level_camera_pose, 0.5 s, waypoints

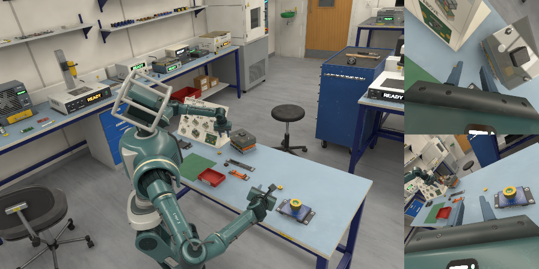R 179 870 973, 32 31 89, 85 32 -42, 36. L 37 972 1656, 7 95 31, 98 -1 -20, 40. Base. Camera 1883, -6 50 87, 99 12 0
R545717493532531589585532458036 L509743664507595531598499480040 B500500500

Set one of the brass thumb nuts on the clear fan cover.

R545717493532531590585532458036 L498761661499600500597501523041
